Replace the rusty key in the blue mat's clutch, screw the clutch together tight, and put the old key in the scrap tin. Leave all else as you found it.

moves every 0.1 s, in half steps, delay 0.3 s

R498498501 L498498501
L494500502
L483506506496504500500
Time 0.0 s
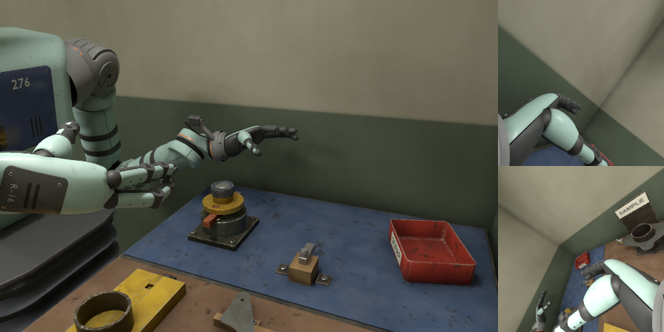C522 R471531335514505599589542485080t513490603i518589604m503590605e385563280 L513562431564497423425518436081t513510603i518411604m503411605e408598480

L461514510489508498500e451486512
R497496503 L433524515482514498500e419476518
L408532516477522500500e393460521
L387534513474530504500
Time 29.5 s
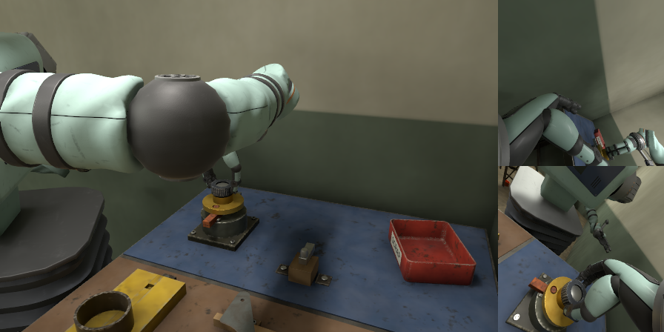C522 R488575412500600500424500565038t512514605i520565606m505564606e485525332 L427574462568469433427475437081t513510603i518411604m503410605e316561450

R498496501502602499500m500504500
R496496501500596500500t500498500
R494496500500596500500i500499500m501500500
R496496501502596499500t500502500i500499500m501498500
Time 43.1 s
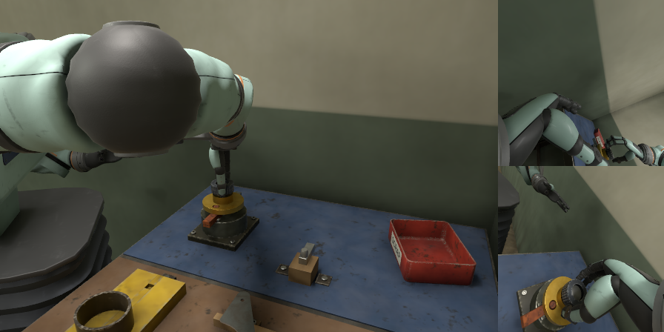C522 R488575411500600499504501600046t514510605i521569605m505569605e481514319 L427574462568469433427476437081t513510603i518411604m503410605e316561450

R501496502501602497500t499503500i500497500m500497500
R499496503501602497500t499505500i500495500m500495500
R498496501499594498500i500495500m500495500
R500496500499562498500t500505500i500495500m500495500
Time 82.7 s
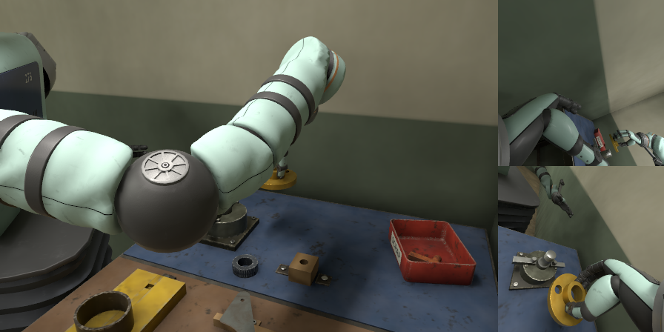C522 R510565406501600500463500593030t512518604i520561605m506561605e482540328 L427574462568469433427476437081t513510603i518411604m503410605e316561450

R431498515501466502500
R445500512501470502500
R460504508500474500500
R472510506e498518511
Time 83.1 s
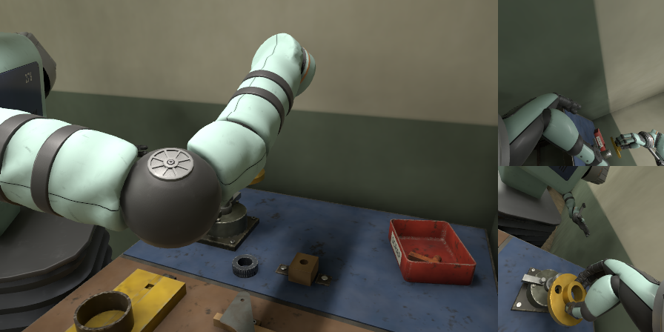C522 R496564410501600500440501580030t512518604i520561605m506561605e483540330 L427574462568469433427476437081t513510603i518411604m503410605e316561450

R482514504500496500500
R490508502
R496500500
hold
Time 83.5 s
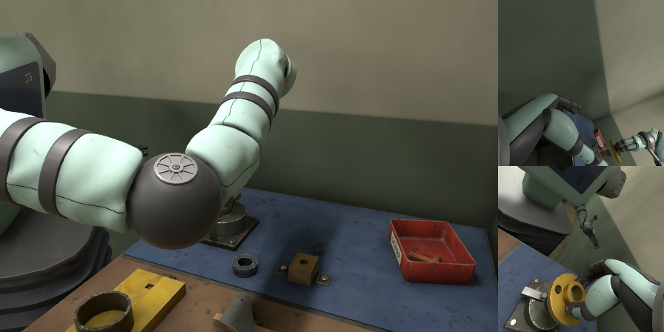C522 R488567412501600500429500570030t512518604i520561605m506561605e483543332 L427574462568469433427476437081t513510603i518411604m503410605e316561450

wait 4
R497496499
R499500498501502502500
R500504496
R499506498
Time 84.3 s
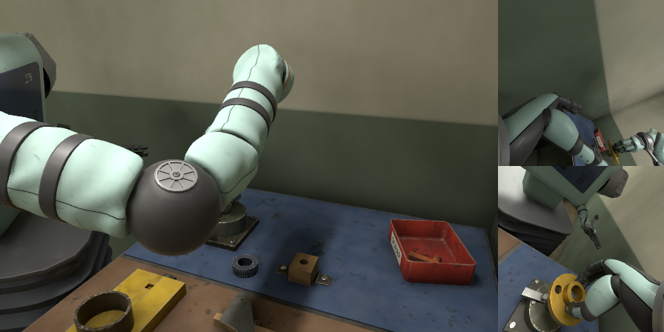C522 R488568412501600500429500570030t512518604i520561605m506561605e482544333 L427574462568469433427476437081t513510603i518411604m503410605e316561450

R497506499
R497506499
R497504499
R497504499t504524493
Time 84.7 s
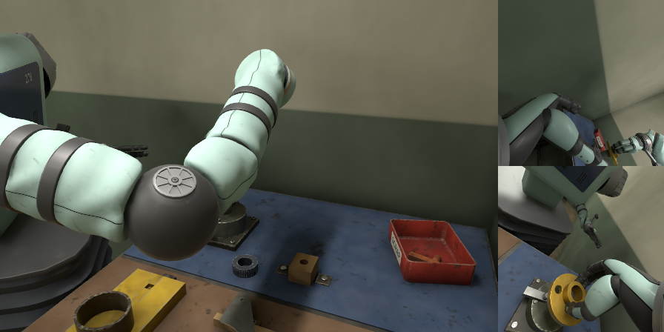C522 R488570412500600501429499571030t512518604i520561605m506561605e482546332 L427574462568469433427476437081t513510603i518411604m503410605e316561450

R497504499
R497506499
R497506499
R497506499
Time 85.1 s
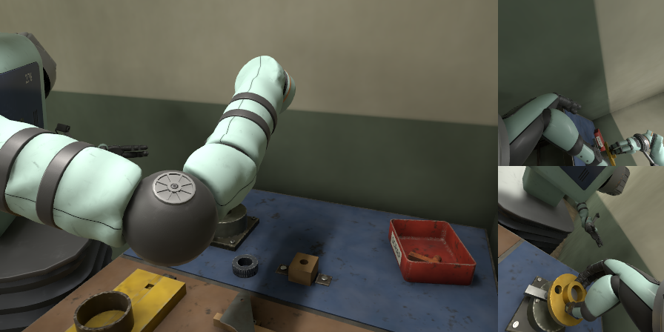C522 R488572412500600501429499571030t512518604i520561605m506561605e481547332 L427574462568469433427476437081t513510603i518411604m503410605e316561450

R497504499
R497504499
R497506499
R497506499
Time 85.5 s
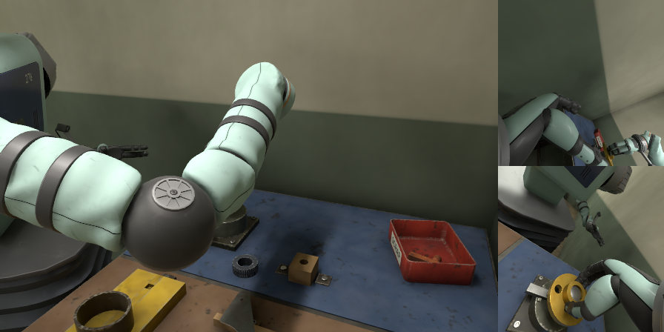C522 R488575412500600501429499571030t513518604i520561605m506561605e481549332 L427574462568469433427475437081t513510603i518411604m503410605e316561450

R497506499
R497506499
R497504499
R497504499t502524493
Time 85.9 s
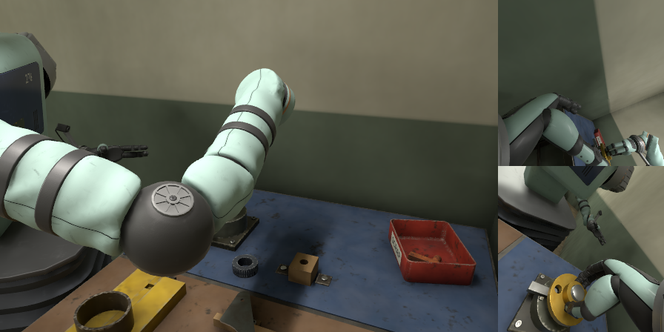C522 R488577412500600501429499571030t513518604i520561605m506560605e480550332 L427574462568469433427476437081t513510603i518411604m503410605e316561450

R497504499t501512497i499494499m500494498
Rt501500500i500500501m500499500
R499498498t500499500i500501500m500501500
R499498498t500499500i500502500m500502500
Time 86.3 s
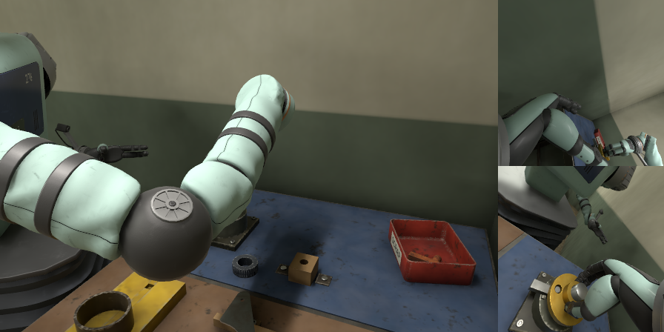C522 R488579412500600501429499571030t513518604i520561605m506560605e480551332 L428574462568469433427475437081t513510603i518411604m503410605e316561450

Rt500498500m500502500
Rt500498500i500503500m500503500
Rt500492500i500507500m500508500
Rt500493500m500507500
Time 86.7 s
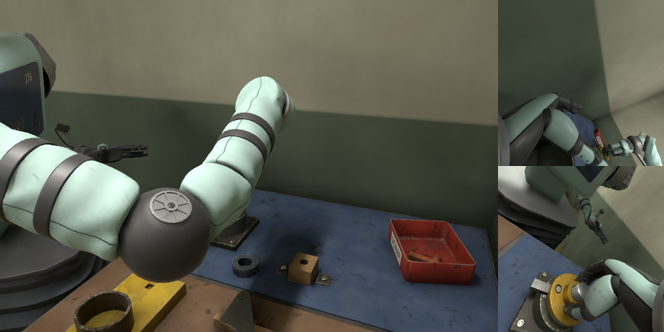C522 R488580412500600501429499571035t513516604i520564606m506563605e480552332 L427574462568469433427476437081t513510603i518411604m503410605e316561450

Rt500495500i500503500m500504500
hold
hold
hold
R497484499
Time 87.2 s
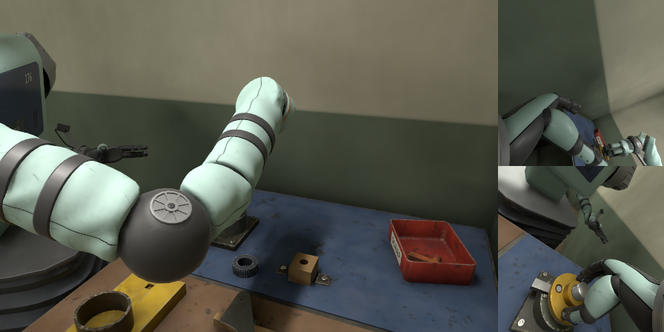C522 R488580412500600501429499571048t513509605i520570606m506570605e480552332 L427574462568469433427476437081t513510603i518411604m503410605e316561450

R499470496502502499500t500498500i500503500m500502500
R502468482503508497500t500496500i500505500m500504500
R504474464504514492500m500504500
R509482443507520489500
R512488429510524486500
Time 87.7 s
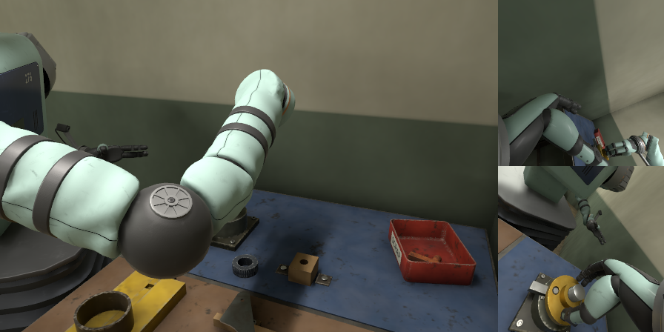C522 R488576411500600502430499572050t513508605i520571606m506571605e480550331 L427574462568469433427476437081t513510603i518411604m503410605e316561450

R513496427509526484500
R514504429510528486500m499493500e451520422
R510510436510526486500m500498500e447526432
R509518443508524486500
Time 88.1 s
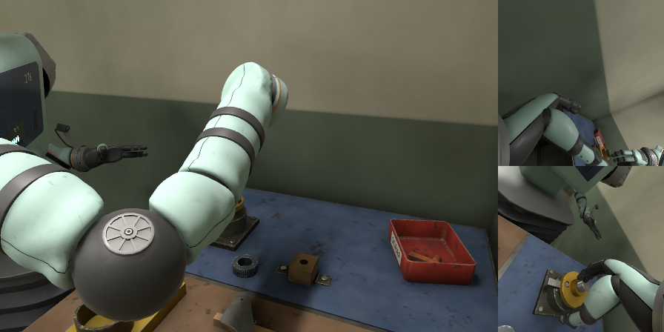C522 R490573399511599506443501582058t513505605i520574606m506577605e476550317 L427574462568469433427476437081t513510603i518411604m503410605e316561450

R508532452505520490500
R505542462504514494500
R503536475503508497500
R501526487501504497500
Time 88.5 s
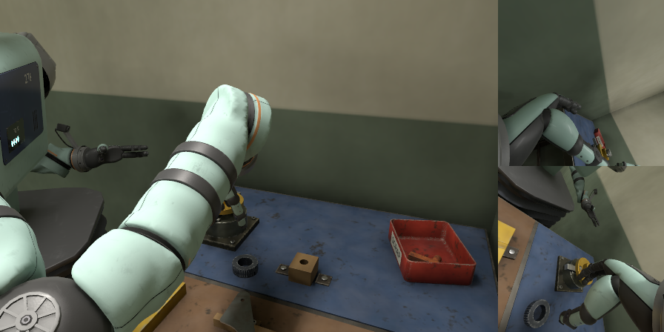C522 R494576385522597510460500592057t513505605i520574606m506574605e464555302 L427574462568469433427476437081t513510603i518411604m503410605e316561451

R500512496
hold
hold
hold
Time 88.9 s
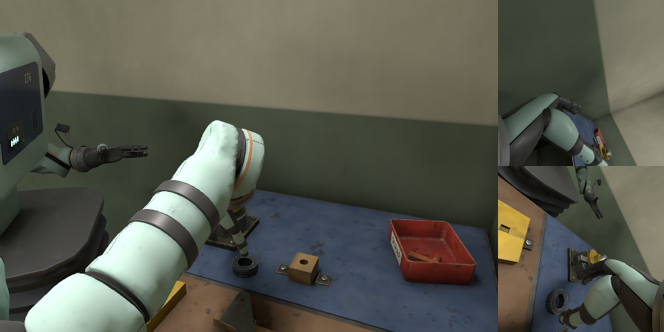C522 R495584380525596511465499594057t513505605i520574606m506574605e456560297 L427574462568469433427476437081t513510603i518411604m503410605e316561451

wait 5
R501502504500500504500
R504510505497500510500
R508518505492500518500
R510522505489500523500
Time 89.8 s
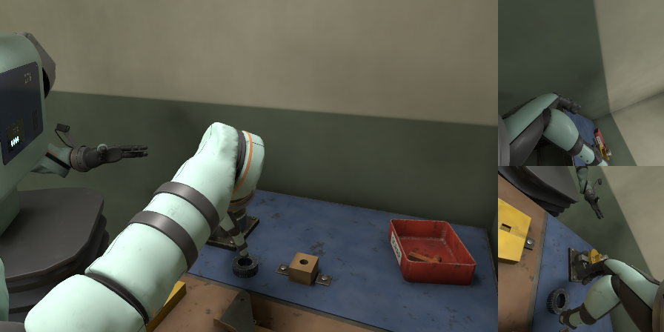C522 R495584380525596510465499594057t513505605i520574606m506574605e456560297 L427574462568469433427476437081t513510603i518411604m503410605e316561451

R511524507489500523500
R511524507491500521500t500503500i500499500m500497500
R508520504493500515500t500508500i500493500m500492500
R503516501495500508500t500512500i500489500m500488500
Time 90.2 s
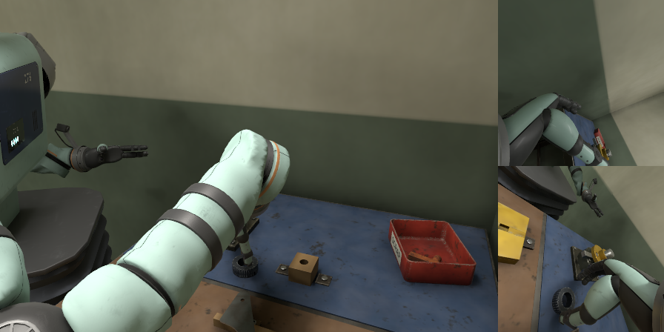C522 R496589381511599505465499594057t513505605i520574606m506574605e460559300 L427574462568469433427476437081t513510603i518411604m503410605e316561451

R500516500t500511500i500489500m500488500
R498514501500500500500t500510500i500489500m500489500
R498510501t500498500i500494500m499500500
R498506501t500503499i500498499m500498499
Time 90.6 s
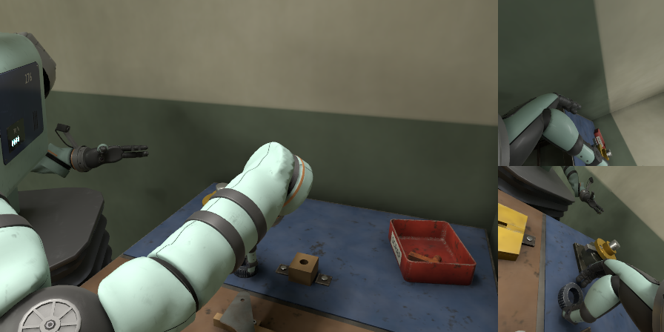C522 R498594382500600500465500594040t513513605i520566606m506565605e464559305 L428574462568469433427476437081t513510603i518411604m503410605e316561451

Rt501511498i499496499m500496498
Rt501519496i499493498m500492497
hold
Rt501519496i499491498m500491498
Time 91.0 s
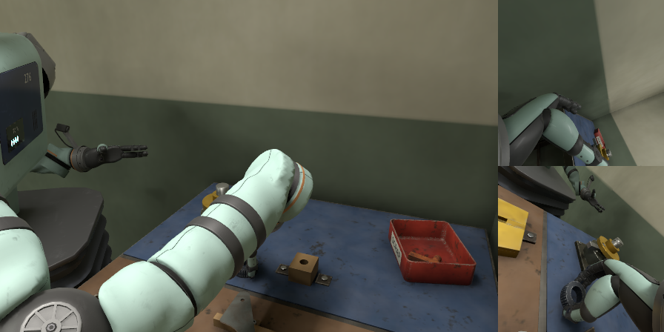C522 R498596382500600500465500594037t513513605i520562606m505562605e463560305 L427574462568469433427476437081t513510603i518411604m503410605e316561451

R498496501
R498482501
R497466499t502516497i499492499m500492498
R497444499t502513498i499493499m500493498
R498422501e518464496
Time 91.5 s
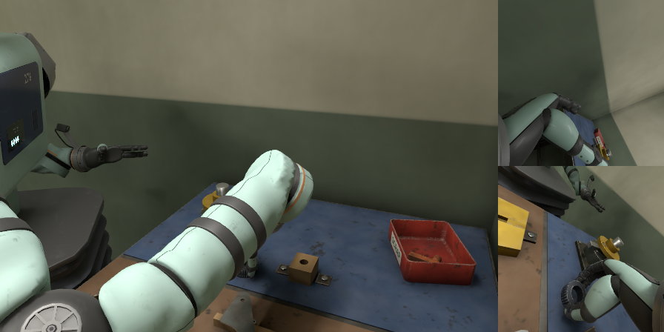C522 R498596382500600500465500594035t513514604i521562605m505562605e463561305 L427574462568469433427476437081t513510603i518411604m503410605e316561451

R496404508t501514498
R495400515t501516497i498492499m500492498
R489418528500490500500t501518496i498491498
R484444538500478500500t501519496m500491497
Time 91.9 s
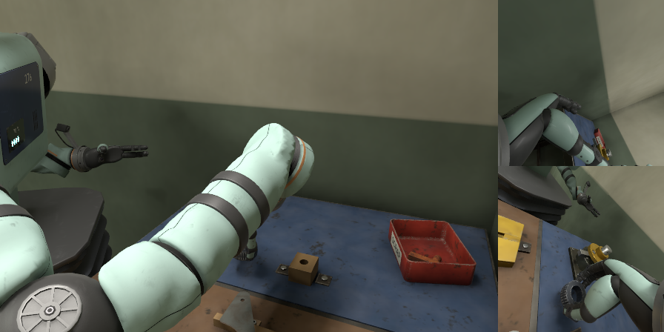C522 R498585382500600500465500594035t513514604i521562605m505562605e466555304 L428574462568469433427476437081t513510603i518411604m503410605e316561451

R482466548501468502500
R481480552501464502500
R479490557500464500500
R476496560502462499500
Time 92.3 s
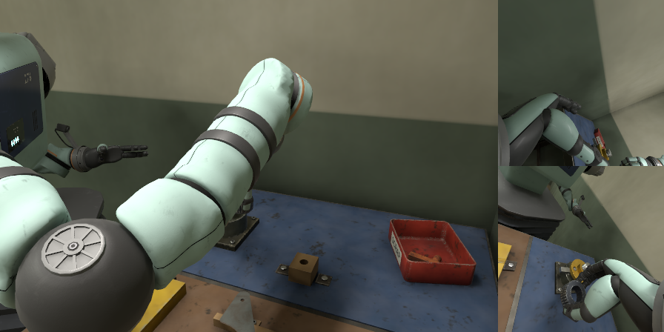C522 R496569387501600500458500591035t513514604i520562605m506561605e473545308 L427574462568469433427476437081t513510603i518411604m503410605e316561450

R475498563502462499500
R478498560500464500500
R482500548500470500500
R485504533502476499500
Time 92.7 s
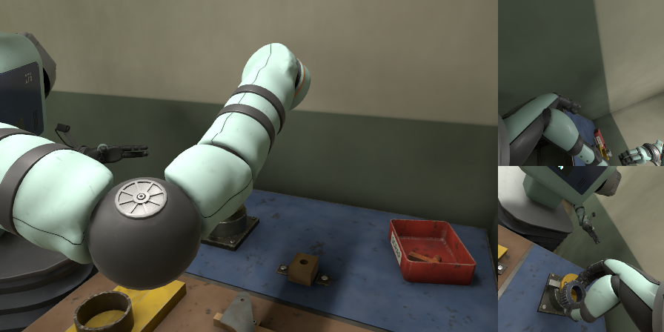C522 R492567400500600501434499575035t513514604i520562605m506561605e480543322 L428574462568469433427476437081t513510603i518411604m503410605e316561450

R489510521502486499500
R492514514
R496510506
R498502501499500498500
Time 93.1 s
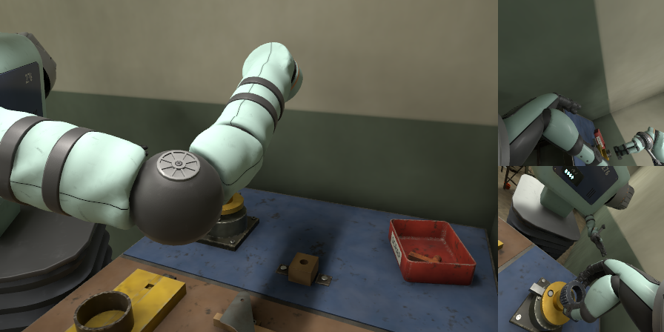C522 R488568411499600501418499558035t513514604i520562605m506561605e483543335 L427574462568469434427475437081t513510603i518411604m503410605e316561450

hold
hold
hold
hold
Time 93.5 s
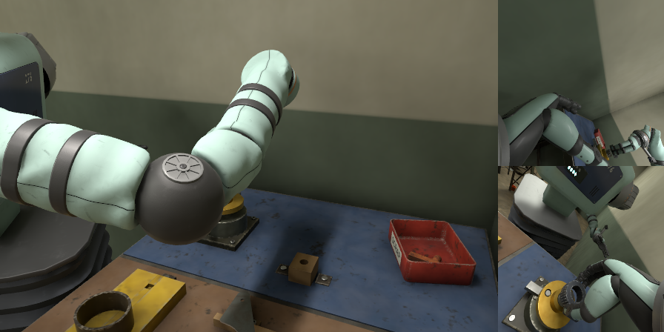C522 R488570412500600501417499556035t513514604i520562605m506561605e483544337 L427574462568469433427476437081t513510603i518411604m503410605e316561450

hold
hold
hold
R497498499
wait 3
R497498499
R497502497
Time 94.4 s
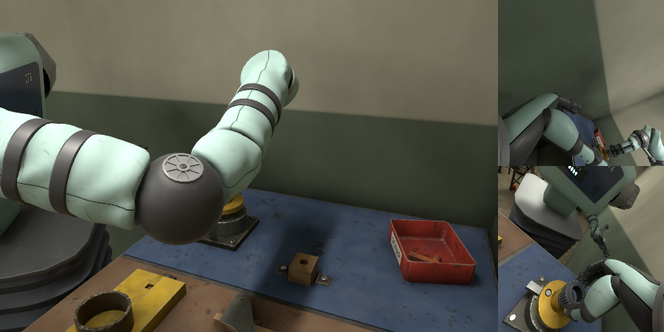C522 R487570412500600501417500556035t513514604i520562605m506561605e483544337 L427574462568469433427476437081t513510603i518411604m503410605e316561450

R497504497
R499506498
R498506501
R498506501
R497506499
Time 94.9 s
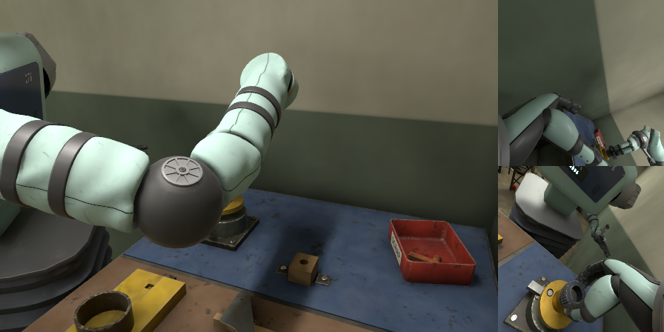C522 R487572412500600501417500556035t513514604i520562605m506561605e483545336 L427574462568469433427476437081t513510603i518411604m503410605e316561450

R497506499
R497504499t500519496
hold
hold
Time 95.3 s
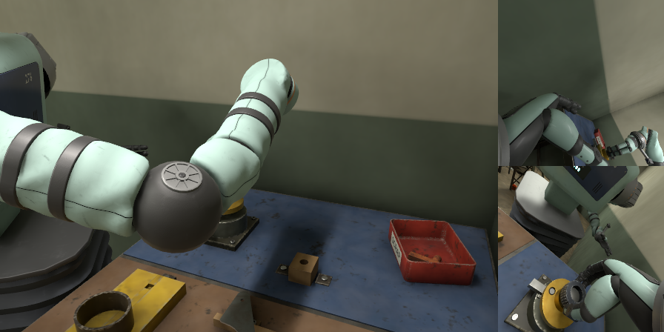C522 R487574412500600501417500556035t513514604i520562605m506561605e482546336 L427574462568469433427476437081t513510603i518411604m503410605e316561450

R497498499498542501500t501517497m500492498e488522475
R497498499498584501500
R497498499500600500500t502516497i500493499m499493498
R499498498502600499500t502515497
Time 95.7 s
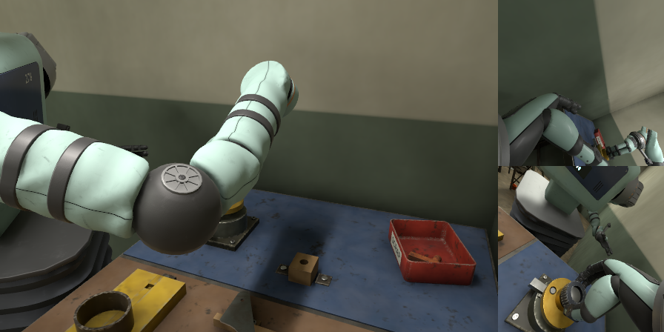C522 R487574412500600500419500559035t512514604i520562605m506561605e482547336 L427574462568469433427476437081t513510603i518411604m503410605e316561450

R499498498502600499500t503515497i499494499e481512449
R497498499500602500500t504514498m500493498
R497498499500602500500e496496482
R497498499502602499500t504515498i499493499m500492498
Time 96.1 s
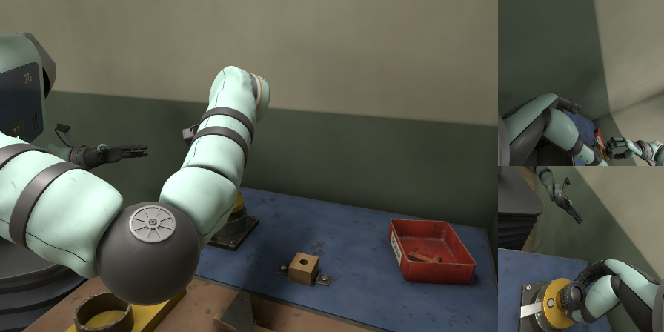C522 R488574412500600500480500598035t511515604i521562605m505562605e478551324 L427574462568469433427476437081t513510603i518411604m503410605e316561450

R496498500500602500500i499492499
R496498500500600500500e523478545
R496498500499602498500
R496498500499596498500t503510498i499494499m500493498
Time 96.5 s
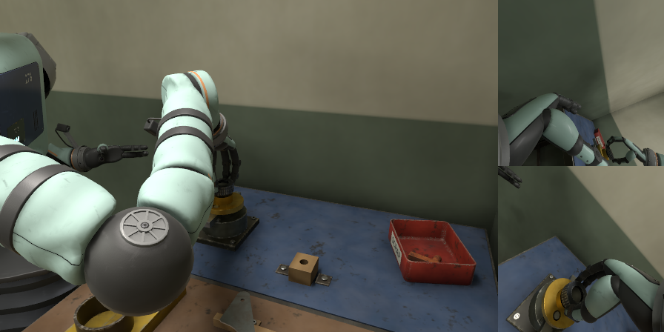C522 R488574412500600500554500584035t511515604i520563605m505562605e477551320 L428574462568469433427476437081t513510603i518411604m503410605e316561451

R497498499499562498500t501503500i500498500m500498500
R497498499499520498500t500499500i500501500m500501500
R497500497500466500500t500499500
R497500497499420503500t500498500i500502500m500502500
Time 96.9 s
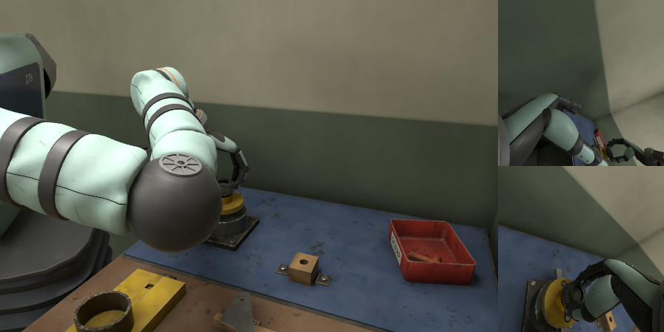C522 R488574412500600500596500529035t511515604i520563606m505563605e483543332 L428574462568469433427475437081t513510603i518411604m503410605e316561450

R499498496500402500500t500497500i500502500m500501500
R499498498502398499500t500495500i500504500m500504500
R498498501502398499500t501497500i500504500e477524462
R498496501502398499500m501504499
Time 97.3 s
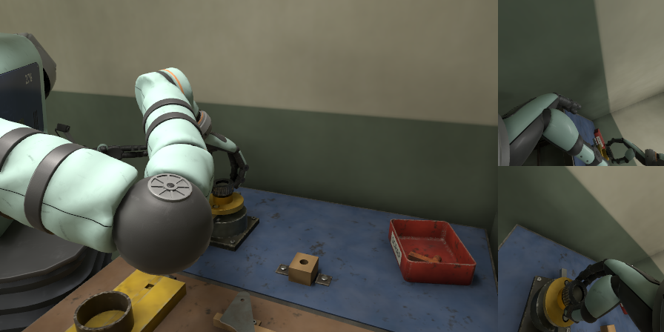C522 R487575412499600499580501560040t511513604i520566606m505566606e481546328 L427574462568469433427476437081t513510603i518411604m503410605e316561450

R500496500502400499500t501500500i500501500m501501500e496508501
R500498500502400499500t501500500i500499500
R500498500500398500500m500499500e515496539
R498496501500398500500t501503500i500498500m500497500
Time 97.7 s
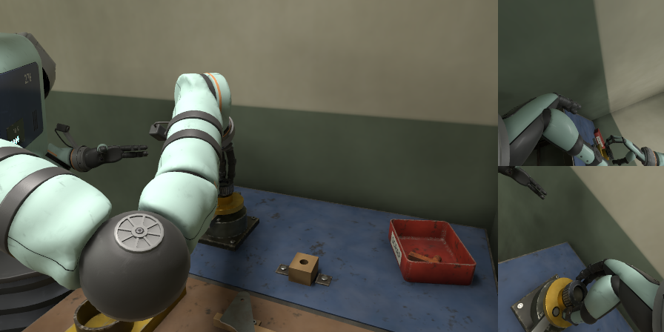C522 R487575412500600500517500599047t512510605i520570606m505570605e476551319 L427574462568469433427476437081t513510603i518411604m503410605e316561451

R498494501502400499500t500505500i500495500m500495500
R497496499502406499500m500495500
R496496500500438500500t500504500i500494500m500495500
R496496501499482498500t501500500i500498500m500499500
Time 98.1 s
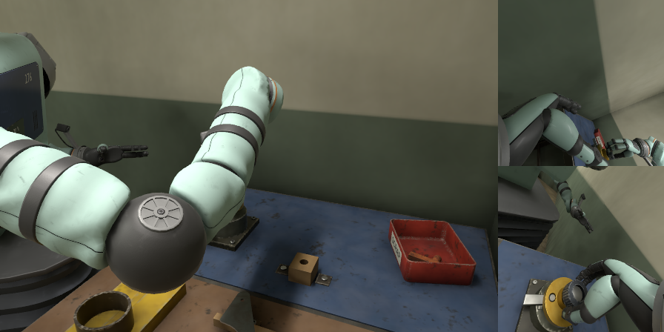C522 R488575412499600500444500583044t513511605i520568606m506568605e479550327 L428574462568469433427476437081t513510603i518411604m503410605e316561451

R497496499499540498500t500508499i499496499m500496499e490516474
R499498496498588501500t500517497i499493499m500493498
R499498496500606500500t501523495i499490498m499490497
R497496499502610499500t503521495e477516438
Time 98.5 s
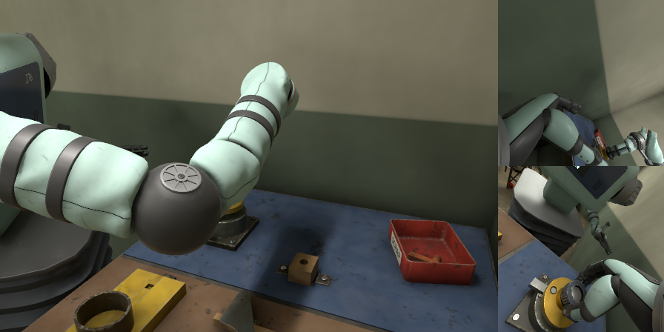C522 R488575412500600500421500561038t513513605i520563606m506564606e482547335 L427574462568469433427475437081t513510603i518411604m503410605e316561450

R497498499502610499500t504521495i499487498m499488497
R497498499500610500500t504519496i498488498m500489497e491496471
R498496501500610500500t504517496i498489498m500490497
R498496501500612500500t504515497i498490498m500491498
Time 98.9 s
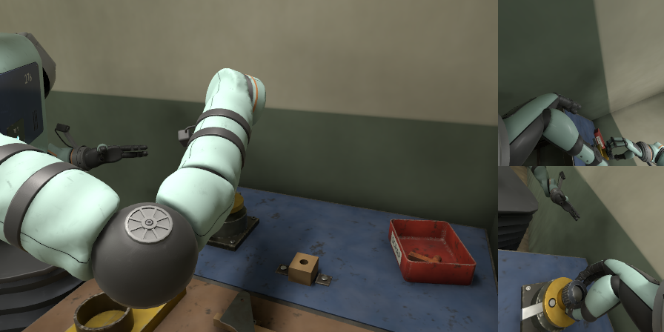C522 R488575412500600500488500599034t511516604i520563606m505563605e477551323 L427574462568469433427476437081t513510603i518411604m503410605e316561450

R497496499502612499500t503513497i499491498m500493498e521480544
R497496499501604497500t502509499i499494499m500495499
R497496499501566497500t500503500i500498500m500498500
R497496499499520498500t499500500i500501500m500501500
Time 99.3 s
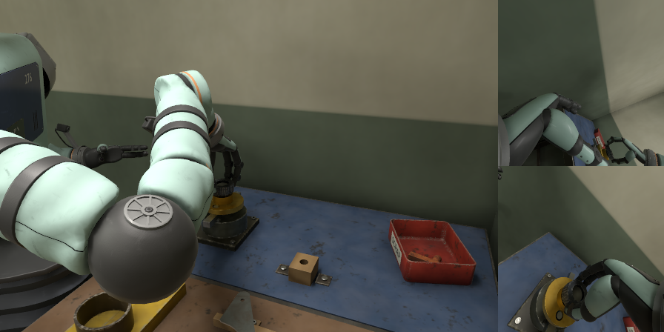C522 R488575412499600499565501576035t512516604i520563606m505563605e478548321 L427574462568469433427476437081t513510603i518411604m503410605e316561451

R497498499498462501500t499500500
R497498499498414501500t500499500i500502500m500502500
R497498497500394500500t500498500i500502500m500502500
R499496498502390499500t500495500i500505500m500505500e480520463
